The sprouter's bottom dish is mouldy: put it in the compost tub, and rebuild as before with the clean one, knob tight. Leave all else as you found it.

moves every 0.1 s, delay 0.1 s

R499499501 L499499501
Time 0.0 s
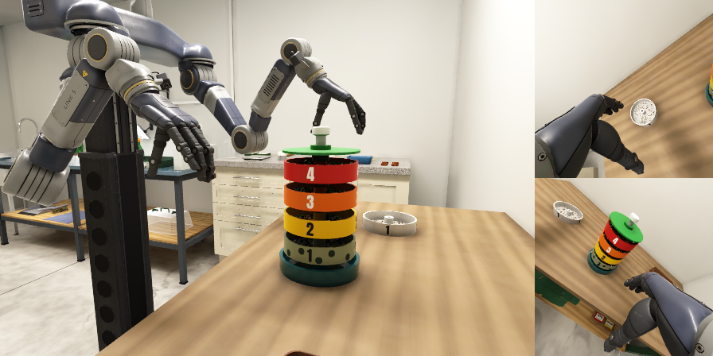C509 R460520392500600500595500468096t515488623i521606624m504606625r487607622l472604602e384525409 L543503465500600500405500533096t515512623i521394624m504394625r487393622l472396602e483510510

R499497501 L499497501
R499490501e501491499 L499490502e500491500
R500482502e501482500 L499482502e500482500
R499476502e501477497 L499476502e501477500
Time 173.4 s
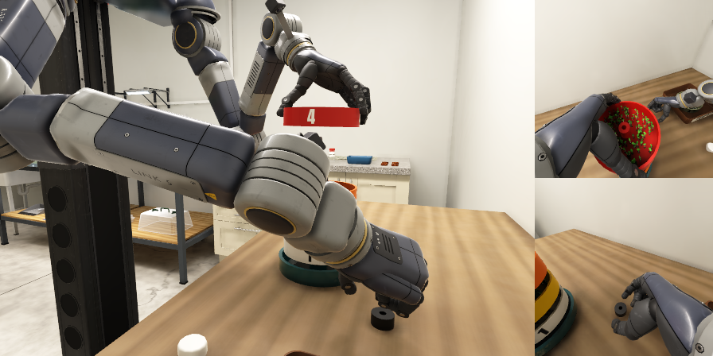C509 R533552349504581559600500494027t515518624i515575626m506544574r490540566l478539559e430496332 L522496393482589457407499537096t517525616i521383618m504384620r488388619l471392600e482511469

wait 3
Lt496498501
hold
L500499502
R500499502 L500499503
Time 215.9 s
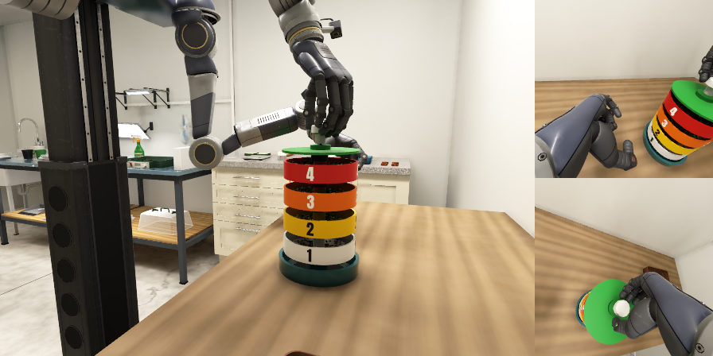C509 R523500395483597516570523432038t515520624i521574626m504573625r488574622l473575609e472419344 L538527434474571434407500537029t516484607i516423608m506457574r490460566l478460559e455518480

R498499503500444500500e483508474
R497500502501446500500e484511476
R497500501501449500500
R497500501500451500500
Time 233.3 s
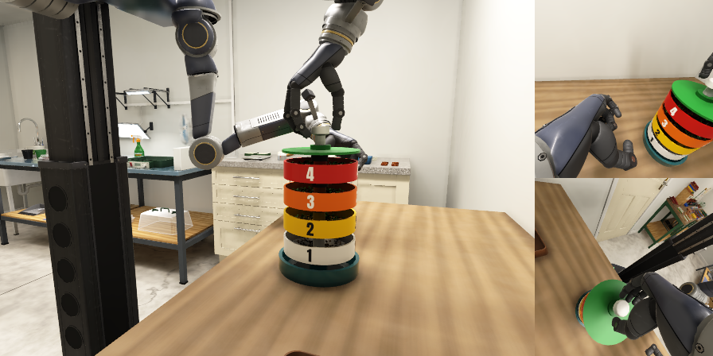C509 R522501394522598501403522497038t515520624i521573626m504573625r488574622l472575609e480443350 L538527434474571434407500537029t516484607i516423608m506457574r490460566l478460559e455518480

hold
Rt500504501i500493500m500495500r500495500l501495500
R498499500
Rt500504500i500493500m500495500r500495500l500495500
Rt500506500i499498500m500495500r500495500l500495500
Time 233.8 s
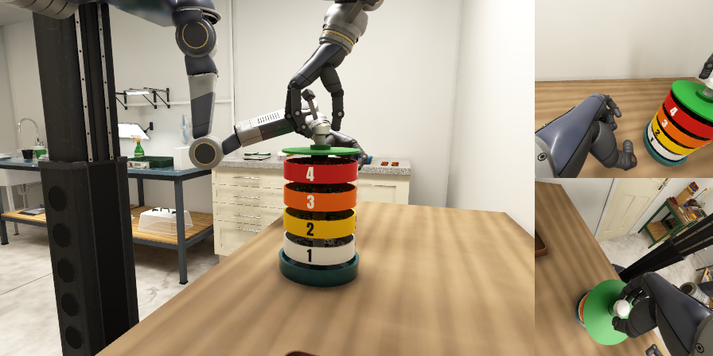C509 R522501394522598501402522496032t515523625i522569626m504570625r488570622l473572609e480443350 L538527434474571434407500537029t516484607i516423608m506457574r490460566l478460559e455518480

Rt500506500m500495500r500495500l500495500
Rt499500500i500496499m500499500r500494500l500494500
Rt501511497i500490498m501497499r500494500l500495500
Rt502522492i500484495m501494497
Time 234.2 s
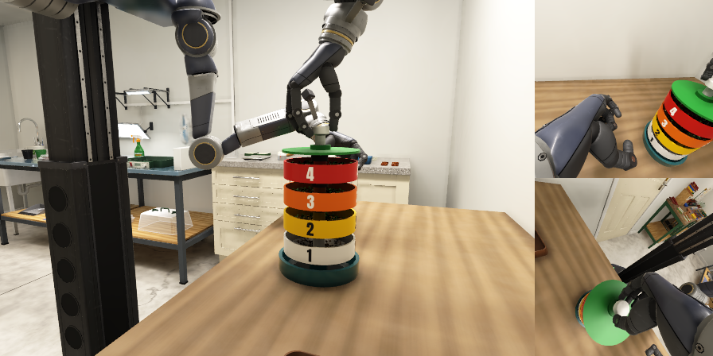C509 R522500394522598501402522497027t515526625i521568626m503567626r488564622l472566609e480443350 L538527434474571434407500537029t516484607i516423608m506457574r490460566l478460559e455518480

Rt503531488i499481494m501491496
Rt503529489
R498500501500506499500t503529489i498481494m500489497r500499500l500498500e499499498
R498500501500518499500
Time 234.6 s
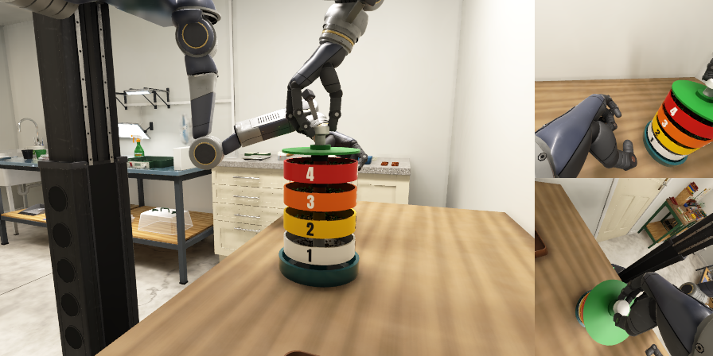C509 R522501394522598501402522497024t516528624i522566626m504567625r488560622l472563609e480443350 L538527434474571434407500537029t516484607i516423608m506457574r490460566l478460559e455518480

R498500501500533499500e495503490 Le501500500
R498500502500547499500
R499500503500555499500e488505478
R500500503500557500500
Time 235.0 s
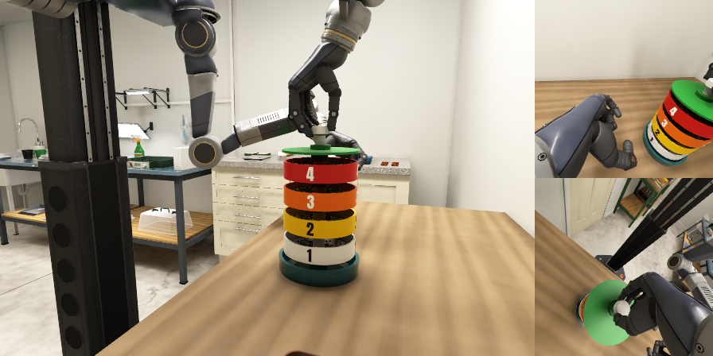C509 R521501394520597490412523541024t516528624i521566626m503566626r488559622l472561609e477444345 L538527434474571434407500537029t516484607i516423608m506457574r490460566l478460559e454518480

R500500502500557500500e483503475
R501500502500557499500 Le501497500
R501500501499558499500
R501501501500558499500
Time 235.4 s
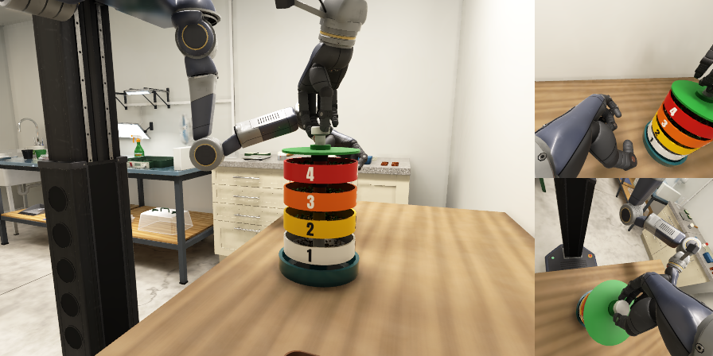C509 R521501395505597478475522594024t516528624i521566626m503566626r488559622l472561609e470444334 L538526434474571434407500537029t516484607i516423608m506457574r490460566l478460559e455519480

R501500501500556499500e484488484
R501500500500552500500e489477491
R501501500500550500500
R501500499499549501500
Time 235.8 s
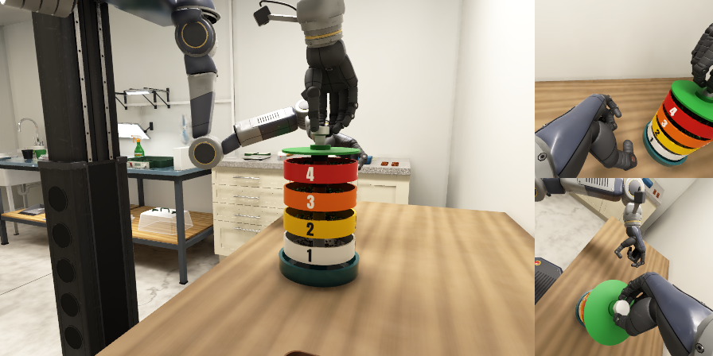C509 R522501395488598482554522581024t516528624i521566626m503566626r488559622l472561609e462438327 L538527434474571434407500537029t516484607i516423608m506457574r490460566l478460559e455518480

R501501499499549501500e504475508
R500501499500549500500t501529489m501490496
R500501498500550500500e511491513
R500501498500552501500
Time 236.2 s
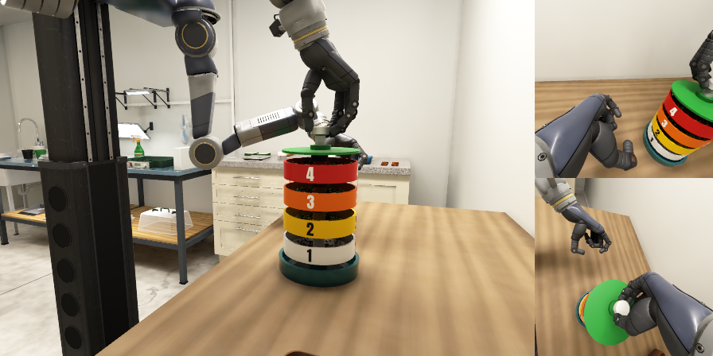C509 R522501395479598495595522523024t516528624i521566626m503566626r488559622l472561609e463428329 L538527434474571434407500537029t516484607i516423608m506457574r490460566l478460559e455518480

R499501497500555501500
R499501497499557501500
R498501497499558501500e521500527
R497501497500558501500e520501528
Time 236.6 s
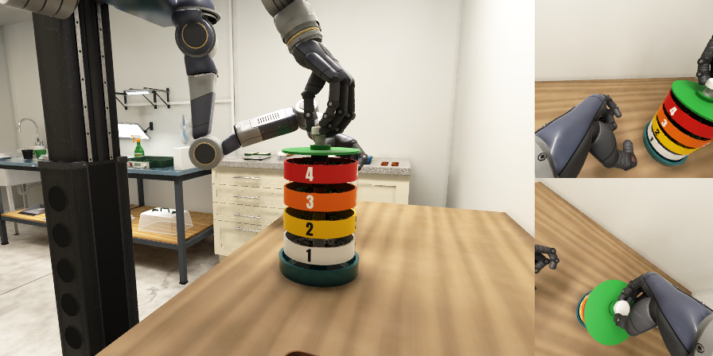C509 R523501395482598513582522447024t515528624i521566626m503567625r488559622l472561609e470427337 L538527434474571434407500537029t516484607i516423608m506457574r490460566l478460559e455518480

R497501497500558501500e517500527
R496501498500558501500e515503525
R496501499501558501500e513509521
R495501499501552501500t505530489m501489496e510511515
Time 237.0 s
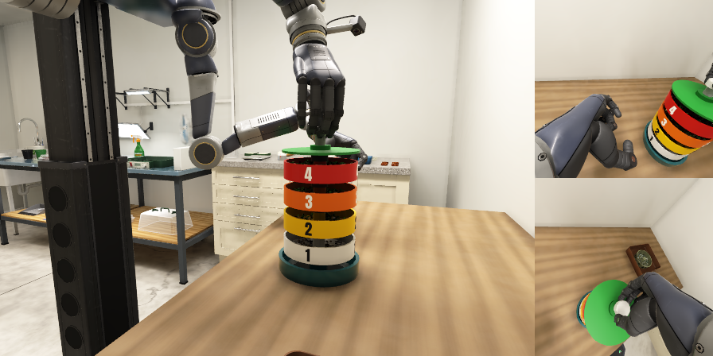C509 R523501394499598522511522403024t513528624i521565626m503567625r488559622l472561609e477427348 L538527435474571434407500537029t516484607i516423608m506457574r490460566l478460559e455518480

R495501500501540501500e506506510
R496501501501525501500e503502506
R497501501501511501500t508530489e502501504
R497501501
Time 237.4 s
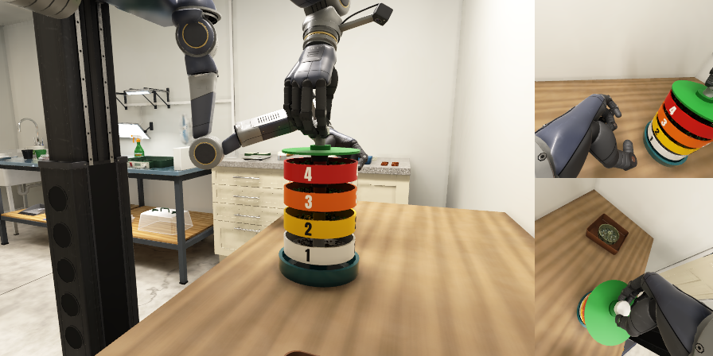C509 R523501394512598519454522414024t511528624i521565626m504567625r488559622l472561609e480429353 L538527434474571434407500537029t516484607i516423608m506457574r490460566l478460559e455518480

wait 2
Rt505516496i499491497m500494498
Rt499500500i500499500m500499500
Rt500499500i500502500m500502500r500502500l500502500
Rt500498500i500503500m500503500r500503500l500503500
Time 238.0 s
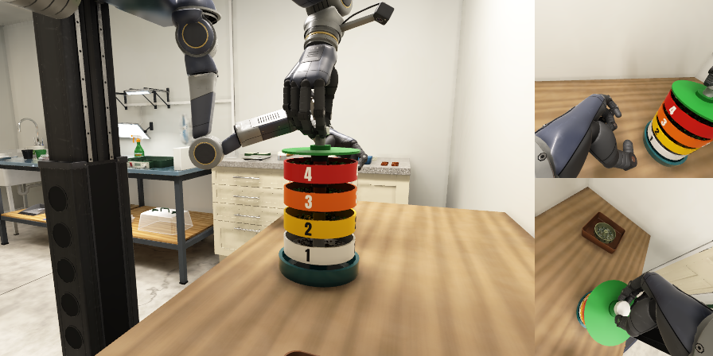C509 R523501394512598518452522415025t512526624i521565626m504567625r488559622l472561609e480429353 L538527434474571434407500537029t516484607i516423608m506457574r490460566l478460559e455518480

Rt501498500i500504500m500504500r500505500l500505500
Rt501493500i500509500m500508500r500511500l500510500
Rt502490500i499512499m500509500r500515500l501514500
Rt503493500i499508500m500505500l500513500
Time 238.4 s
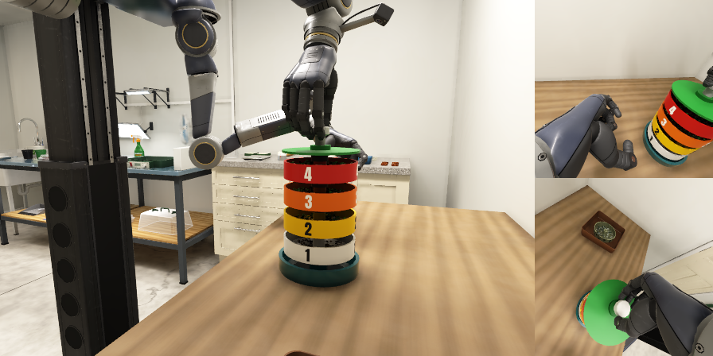C509 R523501394511598519452522415034t512523624i522570626m504572626r488565622l472566609e480429353 L538527434474571434407500537029t516484607i516423608m506457574r490460566l478460559e455518480

Ri500503500r500507500l500509500
Rr500503500
R499497500
R499493500e499494501
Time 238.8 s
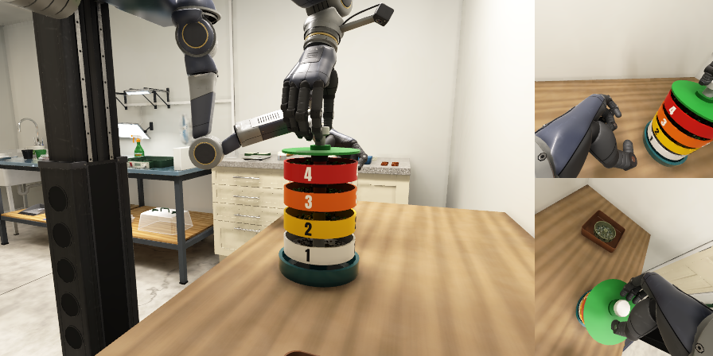C509 R523501394511597519452522415047t515516624i521578626m504577626r488577622l472580609e480429353 L538527434474571434407500537029t516484607i516423608m506457574r490460566l478460559e455518480

R498486499t500501500e497485502
R498479499500499500500e496482502
R496475494500496500500e493482496
R493476486500491500500e489483488
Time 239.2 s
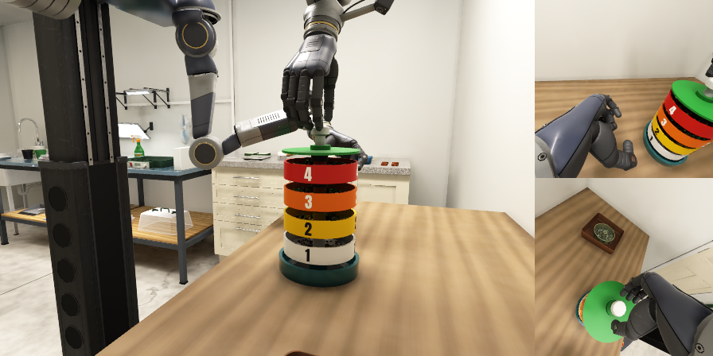C509 R523495394511597519452522415046t515516624i521577626m504577626r488578622l472580609e479423354 L538527434474571434407500537029t516484607i516423608m506457574r490460566l478460559e455518480

R490481476500485500500e483484479
R486487467500479500500e477486470
R484491462500476500500e473492464
R483493461500475500500e470498462
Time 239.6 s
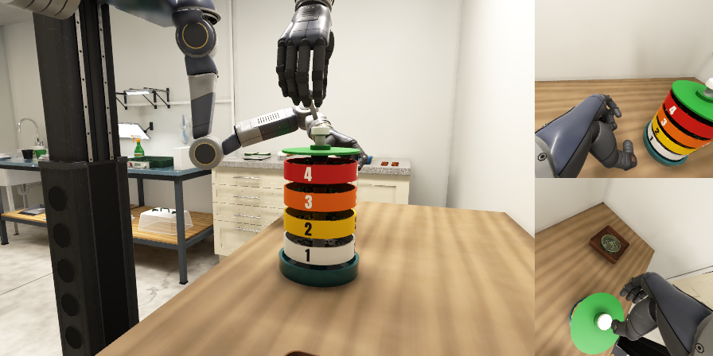C509 R519487384507597521472522407046t515516624i521577626m504577626r488578622l472580609e471416345 L538527435474571434407500537029t516484607i516423608m506457574r490460566l478460559e455518480

R485494464500476500500e469501465
R487494469500479500500e472508469
R490495477500484500500e478513475
R493497485500489500500e486512484
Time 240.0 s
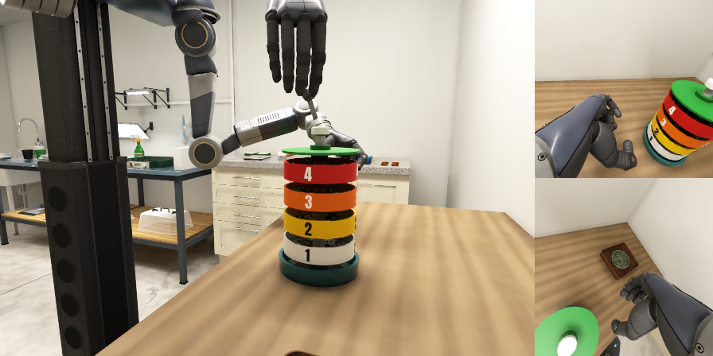C509 R512484368499597523507523403046t515516624i521577626m504577626r488578622l472580609e457417329 L538527434474571434407500537029t516484607i516423608m506457574r490460566l478460559e455518480

R496499493500494500500e492507491
R498499498e498504497
hold
hold
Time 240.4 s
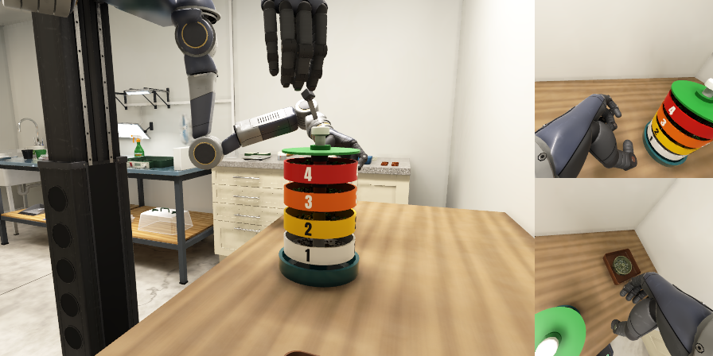C509 R511484364496597523517523404046t515516624i521577626m504577626r488578622l472580609e453420323 L538527434474571434407500537029t516484607i516423608m506457574r490460566l478460559e455518480

hold
hold
hold
hold
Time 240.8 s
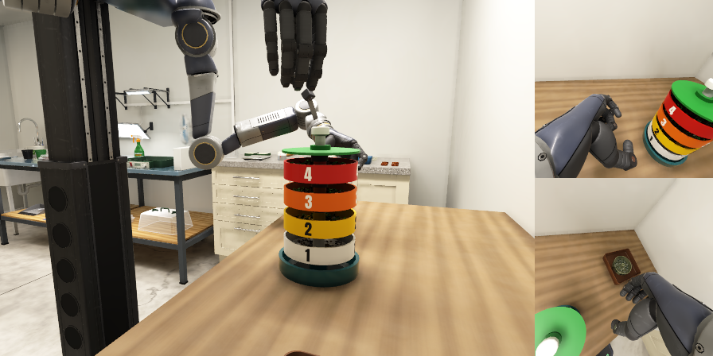C509 R511484364496597522517523404046t515516624i521577626m504577626r488578622l472580609e453420324 L538527434474571434407500537029t516484607i516423608m506457574r490460566l478460559e455518480

hold
hold
hold
hold
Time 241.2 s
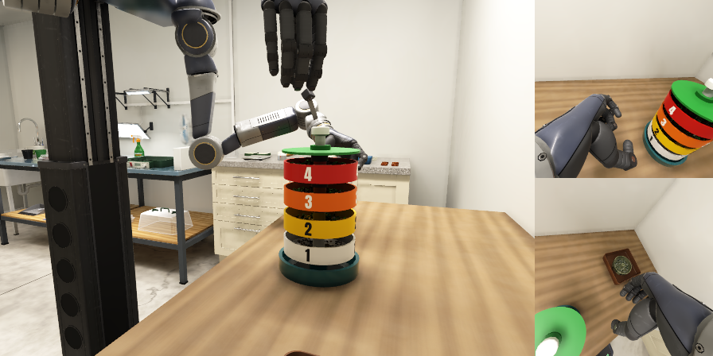C509 R511484364496597522517523404046t515516624i521577626m504577626r488578622l472580609e453420324 L538527434474571434407500537029t516484607i516423608m506457574r490460566l478460559e455518480

done
